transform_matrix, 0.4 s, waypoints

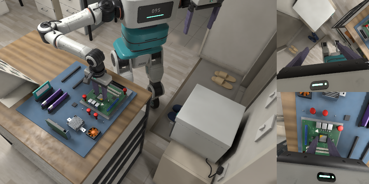R 375 -385 54, -1 0 -100, -82 -58 1, 40. L 347 136 327, 0 0 -100, 0 -100 0, 128. Base. Camera 1029 -497 903, -56 28 -78, 38 92 6
right matrix: 0.577 -0.817 -0.010 0.375 -0.817 -0.577 0.005 -0.385 -0.010 0.005 -1.000 0.054; gripper: 0.040
left matrix: 1.000 0.000 -0.001 0.347 0.000 -1.000 0.000 0.136 -0.001 0.000 -1.000 0.327; gripper: 0.128
base: 0.000 0.000 0.000

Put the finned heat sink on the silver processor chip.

right matrix: 0.779 -0.626 -0.007 0.395 -0.626 -0.779 0.002 -0.415 -0.007 0.003 -1.000 0.094; gripper: 0.072
left matrix: 1.000 0.000 -0.001 0.346 0.000 -1.000 -0.001 0.137 -0.001 0.001 -1.000 0.327
base: 0.000 0.000 0.001
